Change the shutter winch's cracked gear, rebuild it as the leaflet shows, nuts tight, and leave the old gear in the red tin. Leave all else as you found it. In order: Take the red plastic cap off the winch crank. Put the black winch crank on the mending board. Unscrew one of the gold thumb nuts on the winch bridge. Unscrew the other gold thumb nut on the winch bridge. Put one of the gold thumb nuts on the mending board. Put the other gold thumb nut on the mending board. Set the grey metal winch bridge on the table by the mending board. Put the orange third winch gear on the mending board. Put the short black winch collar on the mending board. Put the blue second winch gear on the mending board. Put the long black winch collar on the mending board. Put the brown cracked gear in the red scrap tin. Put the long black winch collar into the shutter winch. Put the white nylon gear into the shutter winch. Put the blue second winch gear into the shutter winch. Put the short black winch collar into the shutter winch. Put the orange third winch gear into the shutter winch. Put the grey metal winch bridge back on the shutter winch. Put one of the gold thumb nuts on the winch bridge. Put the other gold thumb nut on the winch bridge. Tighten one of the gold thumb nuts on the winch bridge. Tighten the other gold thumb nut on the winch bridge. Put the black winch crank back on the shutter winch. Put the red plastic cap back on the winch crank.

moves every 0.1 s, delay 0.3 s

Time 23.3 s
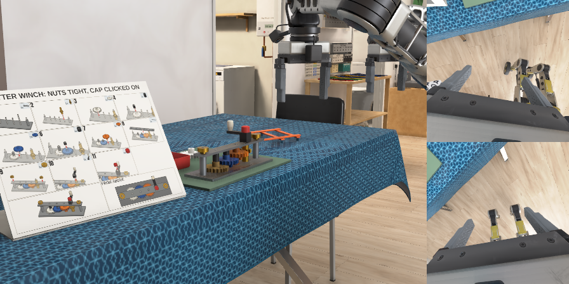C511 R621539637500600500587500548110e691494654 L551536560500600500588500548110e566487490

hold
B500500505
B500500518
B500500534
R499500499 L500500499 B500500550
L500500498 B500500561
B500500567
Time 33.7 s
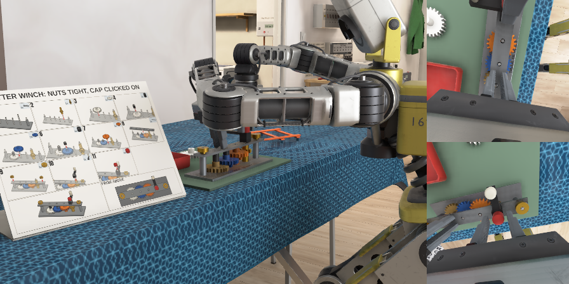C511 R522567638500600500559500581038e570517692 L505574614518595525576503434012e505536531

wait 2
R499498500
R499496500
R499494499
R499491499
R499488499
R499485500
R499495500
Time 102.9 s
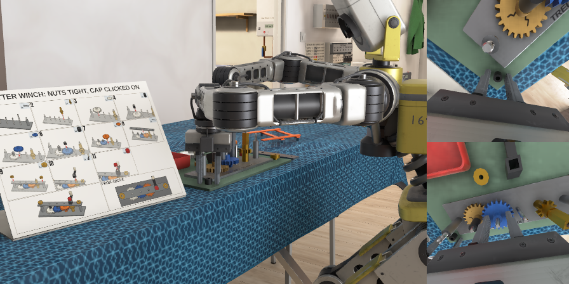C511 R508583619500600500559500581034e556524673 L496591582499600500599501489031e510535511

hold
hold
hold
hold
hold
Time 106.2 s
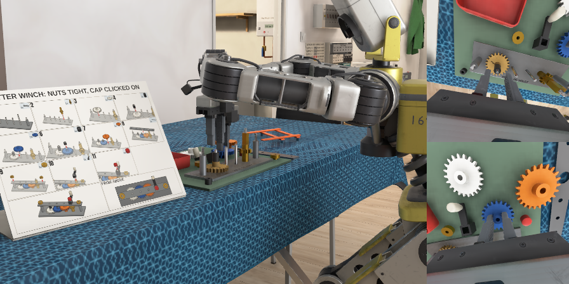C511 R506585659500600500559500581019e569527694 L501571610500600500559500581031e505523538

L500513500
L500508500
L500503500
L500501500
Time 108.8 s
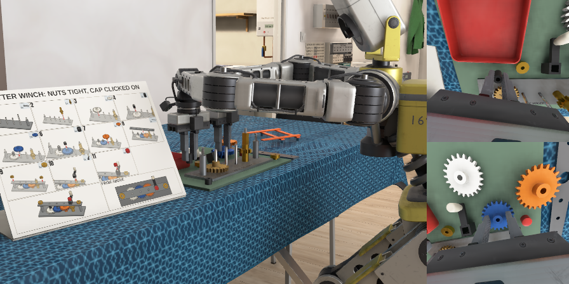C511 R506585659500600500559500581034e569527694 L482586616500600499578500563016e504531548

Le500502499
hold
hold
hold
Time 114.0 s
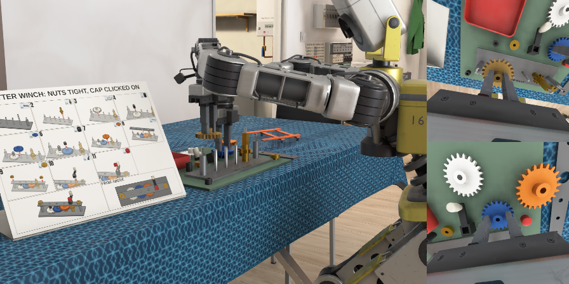C511 R506585659500600500559500581034e569528694 L492563614501600500559499581018e506520546

L464520519
L470524515
L481523510
L491518505
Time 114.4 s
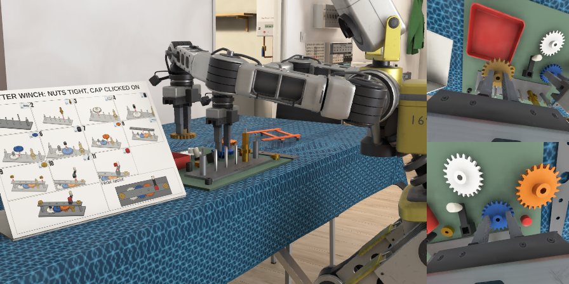C511 R506585659500600500559500581034e569527694 L474567623501600500559499581018e508523562

L496510501
hold
L500501500
hold
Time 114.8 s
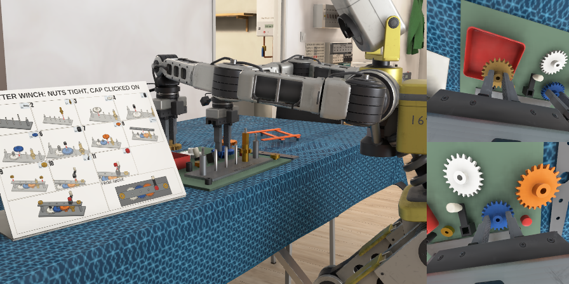C511 R506585659500600500559500581034e569527694 L468576627501600500559499581018e510527569

hold
hold
L500511500
L500521499501500500500
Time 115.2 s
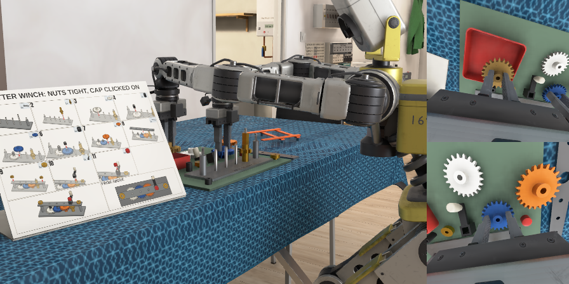C511 R506585659500600500559500581034e569528694 L467576627500600500559500581018e510527569

L500523499
L500517500
L500513501
L500509500
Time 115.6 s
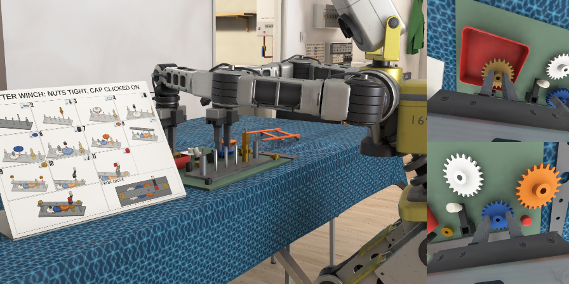C511 R506585659500600500559500581034e569528694 L467583626500600501559499581018e509531567

L500505500
L500501500
hold
hold
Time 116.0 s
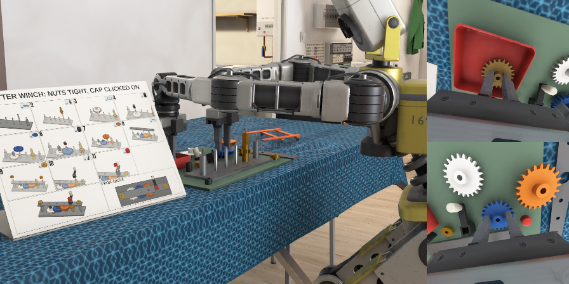C511 R506585659500600500559500581034e569527694 L467587626500600501559499581018e509533567

R500494500 L500501500500500500515
R500488500 L500500500
R500480500 L500495500
R496476501 L500488500
R477481504 L500480500e501486501
R458490507 L502476499
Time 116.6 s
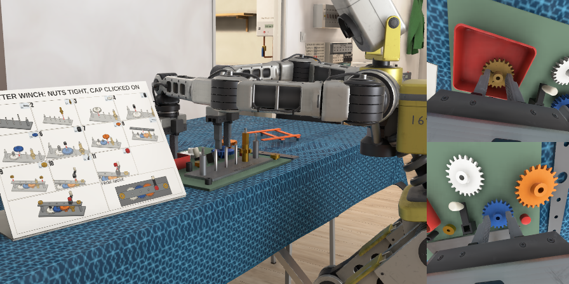C511 R506582659500600500559500581034e570525694 L467587626500600501559499581033e509532567

R454500508 L510481492500504500500
R458505508 L521490485499507500500
R467509506 L527497480499510500500
R478512504 L528501480499512500500
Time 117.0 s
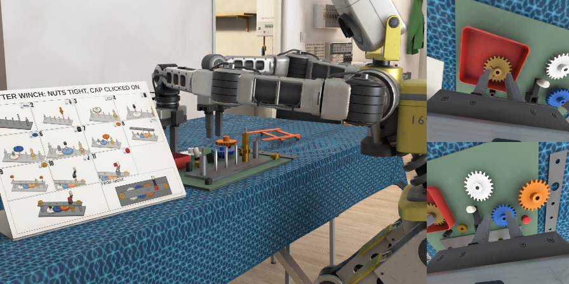C511 R494575661500600500559500581034e561524683 L468578626500600501560499580033e508527564

R488511503 L524504483500513500500
R495505501 L516506489499512500500
L508506494499508500500
L503503498
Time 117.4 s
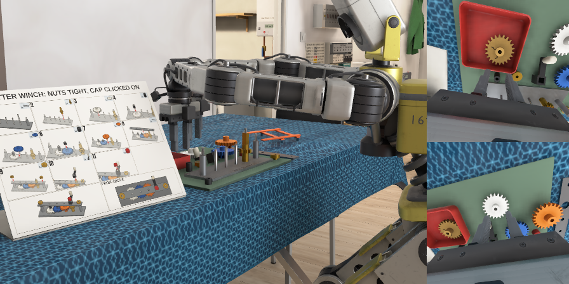C511 R482579664501600500559500581034e554527670 L479577618499600500571500570033e505527550

L501501500500501499500
hold
hold
R500505500 L500506500
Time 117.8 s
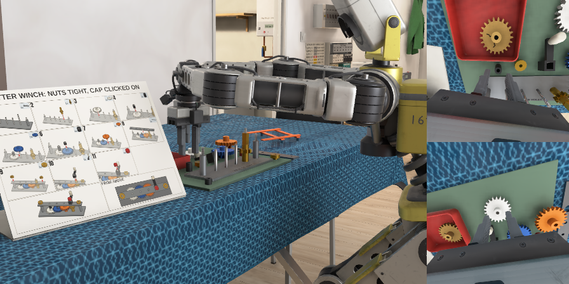C511 R482579664500600500559500581034e554528670 L482579616499600500578501563033e505528548

R500513500 L501516500e500503498
R500518500 L500521500e500507498
R500517500 L500519500e500508498
R500512500 L500514500
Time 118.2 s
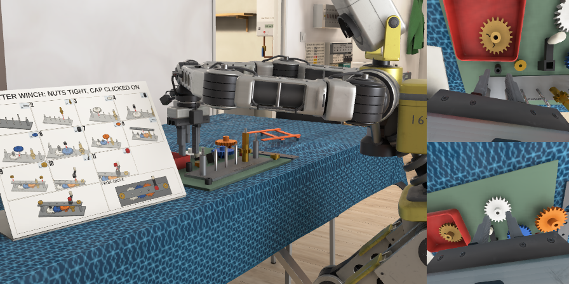C511 R482581664500600500559500581034e554529670 L483581616500600500578500563033e505529548

R500508500 L500510500
R500505500 L500506500
hold
hold
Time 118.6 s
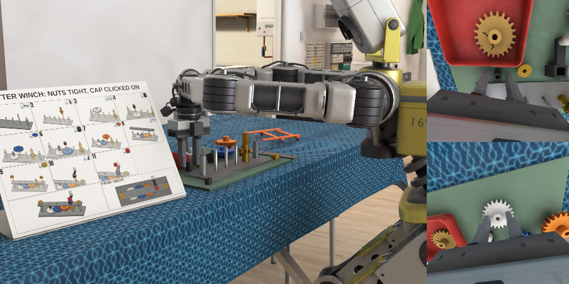C511 R482587664500600500559500581034e554532670 L483588616500600500578500563033e504532547

R500499500500500501466 L500500500500500500466
hold
R500500501500500500500
hold
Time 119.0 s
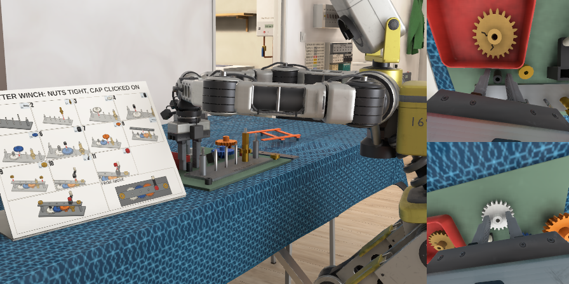C511 R482588664500600500559500581034e554532671 L483589616500600500578500563033e504532547

hold
hold
R500496499 L500494500
R500490499 L500486500
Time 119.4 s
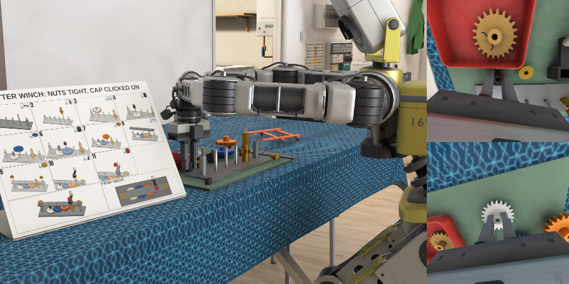C511 R482588664500600500559500581018e554532671 L483589616500600500578500563016e504532547

R500482500 L500474499
R500477501 L500464496
R500471500 L500455491
R501468496 L501452485e502476488
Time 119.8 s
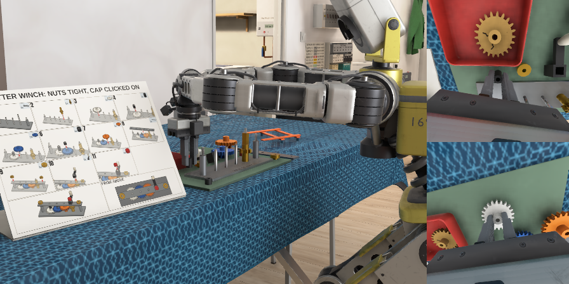C511 R482584664500600500559500581018e554530671 L483584616500600500578500563016e505530547

R506473480 L502453477e502478482
R512482464 L502457470e503480476
R516490454 L502464462500500499500e504485469
R517494451 L503469457e506489463
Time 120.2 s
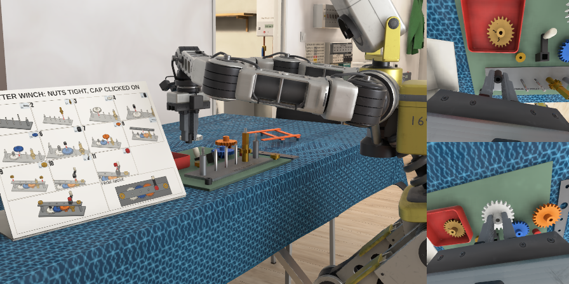C511 R483572660499600500559501581018e554524670 L483564610500600500578500563016e505520542

R517496450 L503477453e509489459
R517498450 L503484450e512490456
R517499451 L503493451e513497456
R517500451 L503500455
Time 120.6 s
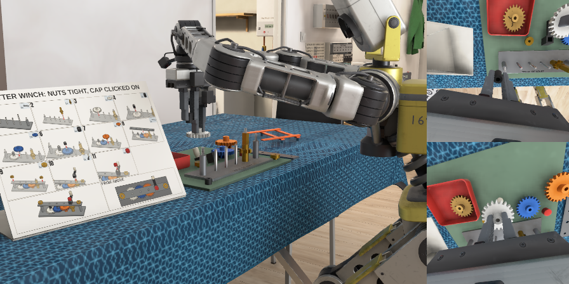C511 R490569640499600500559500581018e555521671 L484550592500600500578500563016e508515527

R516501453 L502506468
R515501458 L501508481
R511502469 L500506492
R507503480
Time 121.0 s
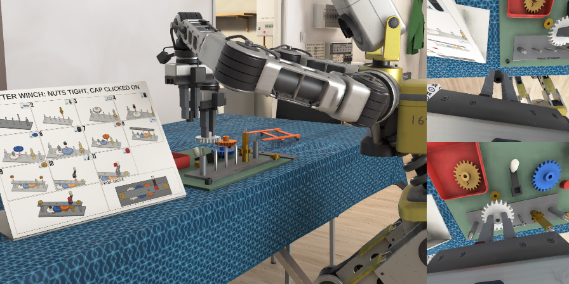C511 R497568619499600500559500581018e553519665 L486549573500600500578500563016e513515510

R503502490
hold
hold
L500500500
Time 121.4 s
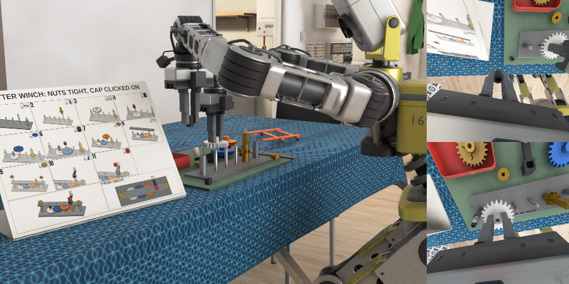C511 R501569610500600500559500581018e552519660 L486551571500600500578500563016e514516509

hold
R500502501500499501500
R500505500
R500508500
R500511500
R500513500
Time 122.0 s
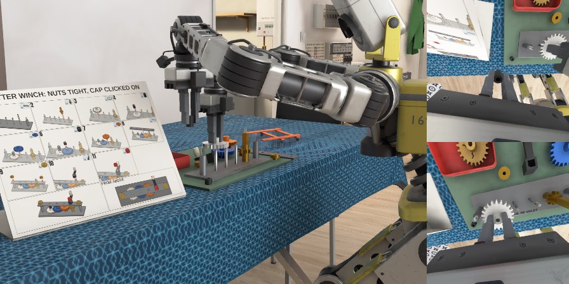C511 R501570610499600500558501581018e552520661 L486551571500600500578500563016e514516509

R500513500
R500513500
R500513500
R500513500
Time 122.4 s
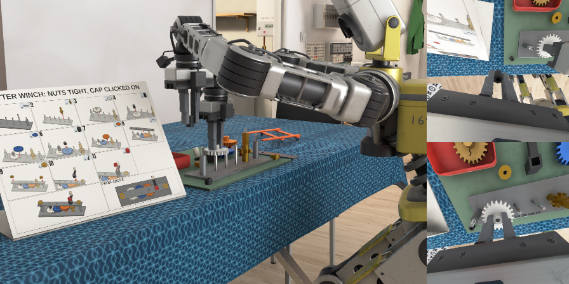C511 R501575610499600500558501581018e552522661 L486551571500600500578500563016e514517509

R500512500
R500512500
R500513500
R500511501
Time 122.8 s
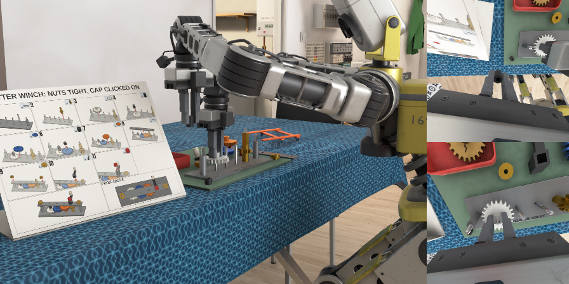C511 R501581610499600500558501581018e551525662 L486551571500600500578500563016e514516509

R500508500
R500504500
hold
hold
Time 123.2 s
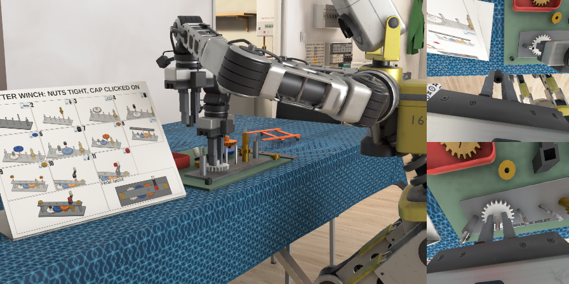C511 R501586610499600500558501581018e551528662 L486551571500600500578500563016e514516509

R500501500500500500516
hold
hold
hold
R500497500
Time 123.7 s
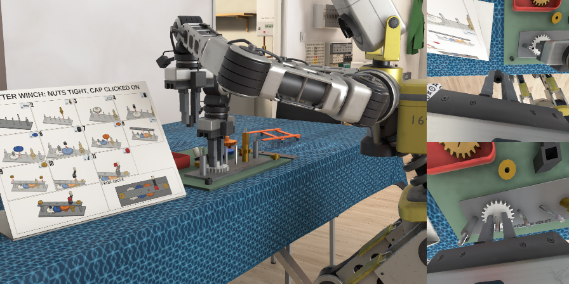C511 R501586610499600500559501581034e551528662 L486551571500600500578500563016e514517509

R500492500
R500484500 L500497500
R500477500 L500492500
R500468507 L503489508500499500500
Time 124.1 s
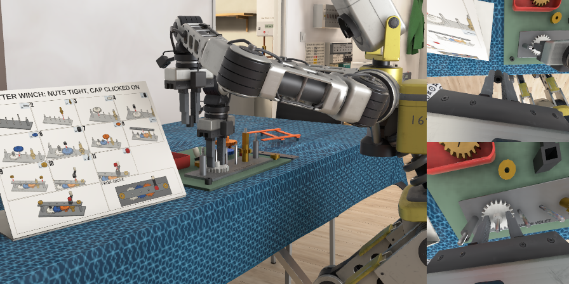C511 R501585610499600500558501581034e551527662 L486551571500600500578500563016e514516509

R502460518 L509492521500497500500
R504461532 L514498534500495500500
R505471544e516483531 L517504542500494500500
R506484552 L518509545500494500500
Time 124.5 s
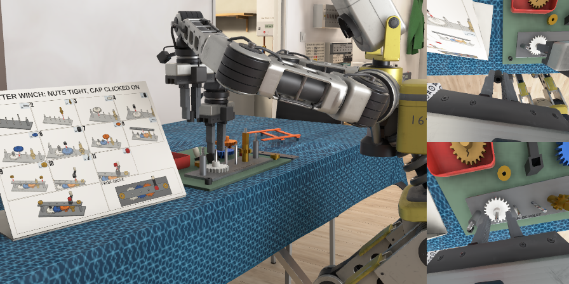C511 R501572613499600500559501581034e553521664 L487548575500600500577500564016e513515512

R506493556500501499500 L519514544500494500500e493495533
R506501556 L518519542500494500500e494499531
R507508555 L516525538500493500500e495502529
R506517550 L513532532500493500500
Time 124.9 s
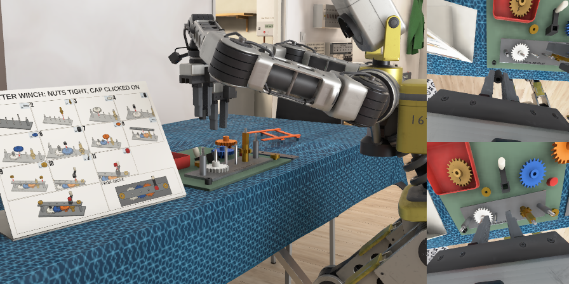C511 R503563634499600499559501581034e560516679 L495551594500600499571500571016e509512525

R505525543 L509536523501494501500
R503528530 L506533514501494501500
R502524515 L503524507501495500500
R501516505 L501515502500497500500
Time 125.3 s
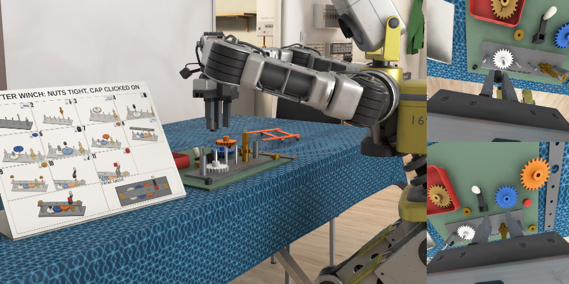C511 R506569655499600499559501581034e568521692 L500564607500600499564501577016e507515536

hold
L500501500500499500500
hold
hold
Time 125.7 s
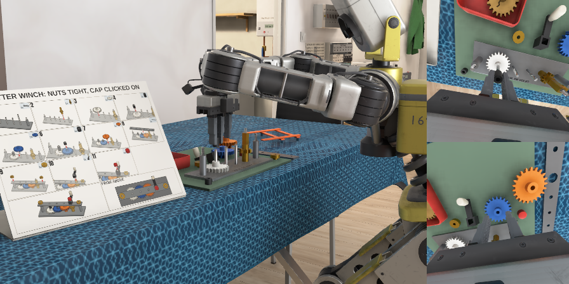C511 R506577660499600500559501581034e570524694 L501571609499600499559501580016e506519538

hold
R500508500500500499500 L500502500
R499516500 L500504500
R499518500 L500508500
R500514500 L500510500
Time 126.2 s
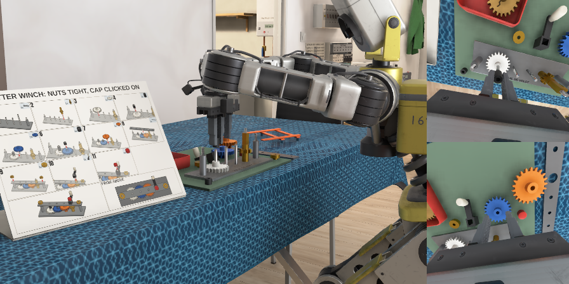C511 R506577659499600500559501581034e570525694 L501571609499600499559501581016e506519538

R501510500 L500512500
R500506500 L500512500
R500503500 L500512500
R500501500500500500466 L500511500
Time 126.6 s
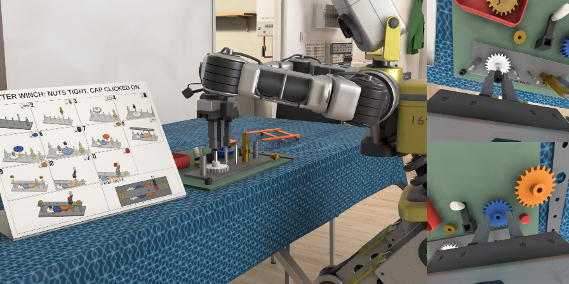C511 R506584659500600500559500581034e569528694 L501574609499600499559501581016e506521538

L500510500
L500507500
L500504500
hold
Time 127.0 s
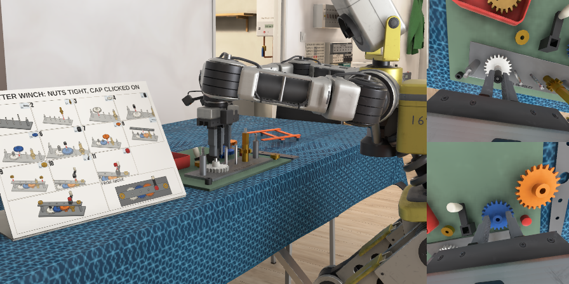C511 R506585660500600500559500581019e569528694 L501579609499600499559501581016e505523538

hold
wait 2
R500494500 L500500500500500500515
R500487499
R500476493 L500494500
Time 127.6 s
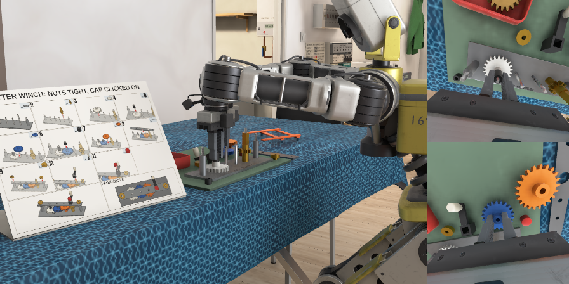C511 R506585660500600500559500581019e569528694 L501581609499600500559501581016e505523538

R500468484 L500487499500502500500
R501467469 L499475495500510500500e503486494
R502472457 L497467488500518499500
R503480449e483484474 L495467474500525499500
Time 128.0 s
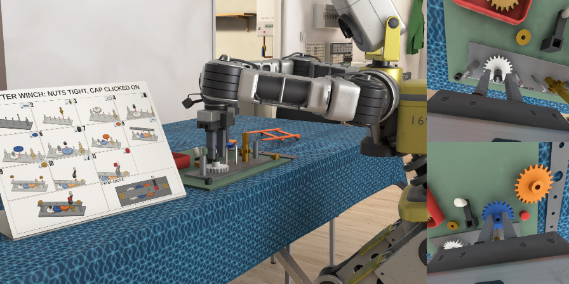C511 R506576656500600500559500581019e568524693 L501578609499600500560501580031e505522538

R502487446 L493476460500530500500
R502493448 L491495452500532500500
R502497452 L491513453500532500500
R501500464 L493529463499533500500
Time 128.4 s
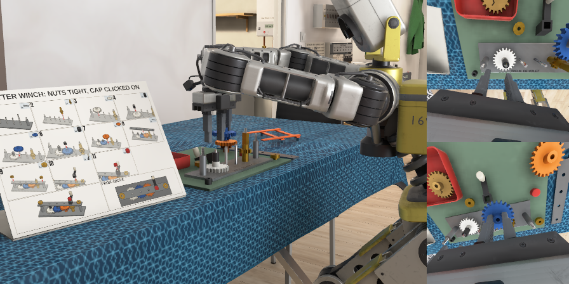C511 R507566636500600500559500581019e562518682 L499566599500600500583500555031e507518528

R501502477 L496536476499532500500
R500502490 L498533488499528500500e503513487
L499523495500523500500
L500511499500514500500
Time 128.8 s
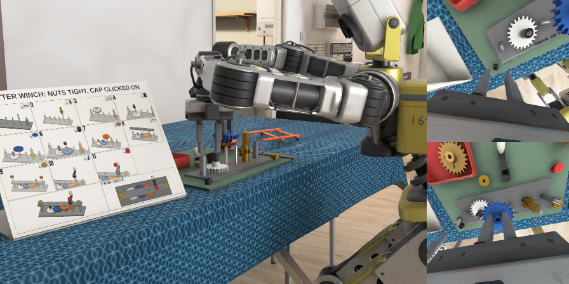C511 R508566620500600500559500581019e557517673 L496576583500600500599500511031e510526513

L500504500
hold
R500500500
R500501500
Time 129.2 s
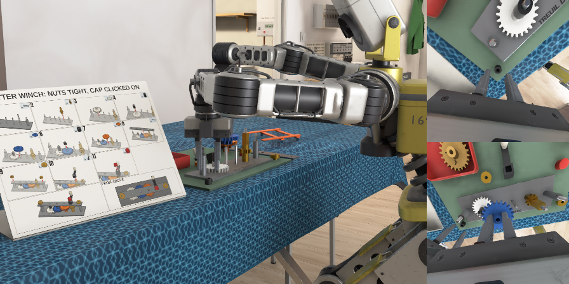C511 R508566619500600500559500581019e557517672 L496582581500600500599500489031e511528511

R500502500
R500504500
R500508500
R500511500 L500501500
R500513500 L500508500
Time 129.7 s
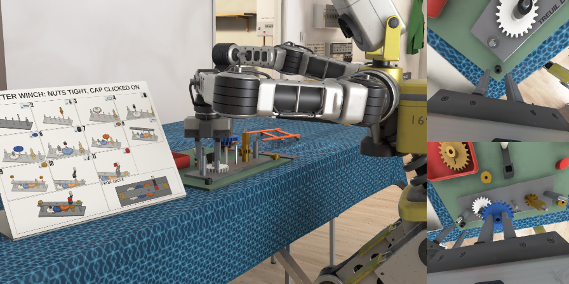C511 R508567619500600500559500581019e557517672 L496582582500600500599500489031e511528511

R500513500 L500516500
R500513500 L500518500
R500513500 L500515500
R500513500 L500511500
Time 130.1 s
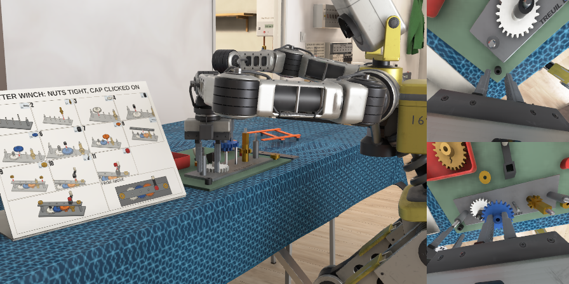C511 R508572619500600500559500581019e556520673 L496585582500600500599500489031e510529511

R500512500 L500507500
R500512500 L500503500
R500512500 L500501500500500500468
R500511500
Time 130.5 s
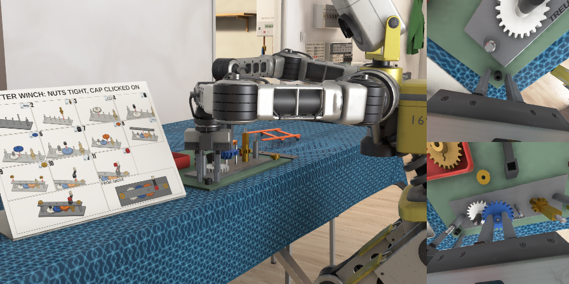C511 R508578619500600500559500581019e556523673 L496590582500600500599500489031e510531511

R500508500
R500505500
hold
hold
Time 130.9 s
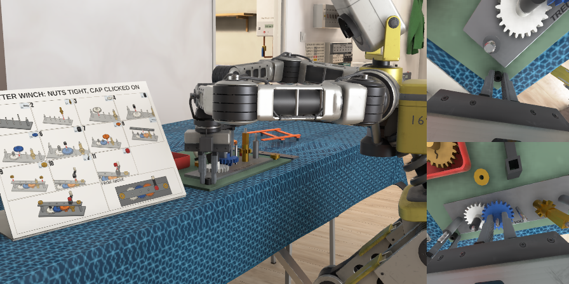C511 R508582619500600500559500581019e556525673 L496590582500600500599500489016e510531511

R500501500500500500515
hold
hold
hold
R500497500 L500497500
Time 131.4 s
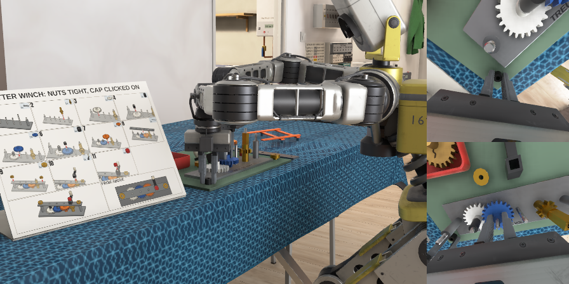C511 R508583619500600500559500581033e556525673 L496590582500600500599500489016e510531511

R500492500 L500491500
R500484500 L501481501500496500500
R500476500 L502471504500489500500
R500474510 L504463512500482500500e498481509
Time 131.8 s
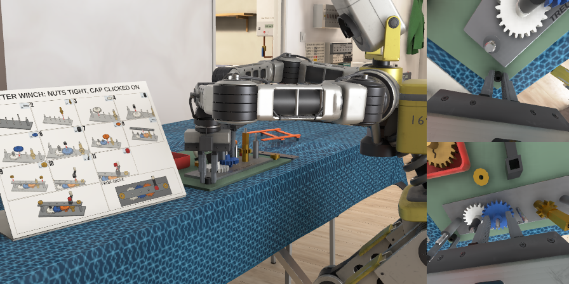C511 R508582619500600500559500581034e556525673 L496589582500600500599500489016e510531511

R501477526 L506460521500477500500
R501484540 L509463531500474500500
R501490546 L513471539500474499500
R501494548 L515481544500474499500
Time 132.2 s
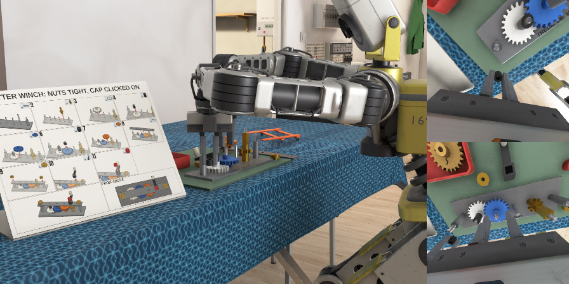C511 R508572624500600500559500581034e558520676 L498574586500600500599500513016e509524516

R502497549501500500500 L516490547500474500500e496486545
R502499549 L515500546500474501500e498491544
R501500548 L514509542501473500500e500496540
R501501548 L510515532501475500500
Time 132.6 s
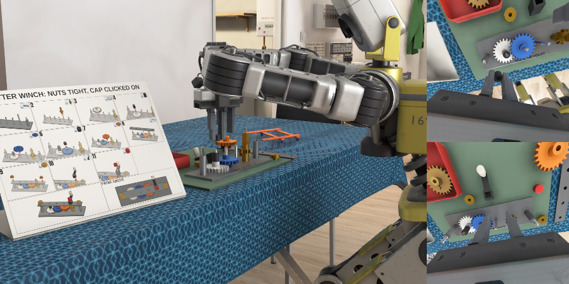C511 R508568644500600500559500581034e566520688 L504565604501600499587500549016e507517533

R501503548 L506516519500479500500
R501504547 L502513508500485500500
R501506544e513502512 L500507502
R501508535e510502509 L500502500501498500500
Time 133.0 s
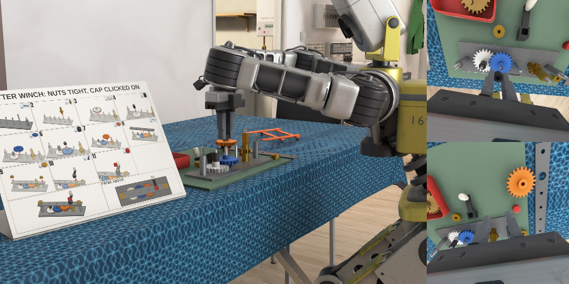C511 R509569665500600500559500581034e573521697 L508570618500600499564500577016e506517547

R501509523
R500508512
hold
hold
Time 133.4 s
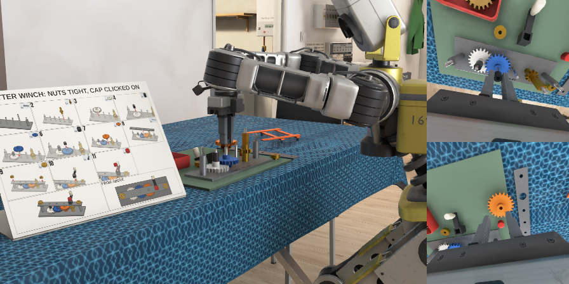C511 R509572680500600500559500581034e578523701 L508572619500600500559500581016e506518547

hold
hold
R500508500 L500501500
R500517500 L500504500
R500519500499500500500 L500508500499500501500
